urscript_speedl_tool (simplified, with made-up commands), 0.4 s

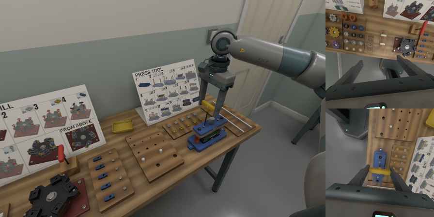R 191 376 500, 0 100 0, -50 0 87, 77. L -502 291 65, 0 100 0, 68 0 74, 128. Base. Camera 1417, 0 61 79, 100 0 0

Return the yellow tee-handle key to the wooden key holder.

right: speedl(in_tool([0.013, 0.045, -0.049, 0.00, 0.00, -0.58]), a=5)
right: rq_move(122)
left: speedl(in_tool([0.000, 0.000, 0.000, 0.00, 0.00, 0.00]), a=5)
left: rq_move(0)
set_base([0.000, 0.000, 0.000])
